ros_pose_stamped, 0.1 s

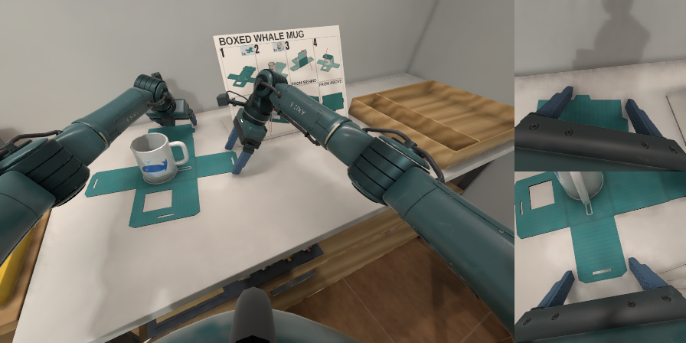R 582 59 15, -12 47 -87, 97 25 0, 99. L 775 256 16, 64 3 -77, 5 -100 0, 96. Base. Camera 112 -1 381, 75 -1 -67, -1 -100 0
right_pose: {position: {x: 0.5820, y: 0.0589, z: 0.0153}, orientation: {x: -0.594, y: -0.764, z: -0.154, w: 0.198}}
right_gripper: {position: 0.0989}
left_pose: {position: {x: 0.7755, y: 0.2561, z: 0.0158}, orientation: {x: -0.940, y: -0.023, z: -0.340, w: 0.010}}
left_gripper: {position: 0.0958}
base: {forward: 0.0000, left: 0.0000, turn_left: 0.000}

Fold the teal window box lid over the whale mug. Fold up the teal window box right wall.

right_pose: {position: {x: 0.5823, y: 0.0590, z: 0.0123}, orientation: {x: -0.595, y: -0.763, z: -0.151, w: 0.201}}
right_gripper: {position: 0.0899}
left_pose: {position: {x: 0.7755, y: 0.2561, z: 0.0148}, orientation: {x: -0.940, y: -0.023, z: -0.340, w: 0.010}}
left_gripper: {position: 0.0858}
base: {forward: -0.0001, left: -0.0003, turn_left: 0.000}
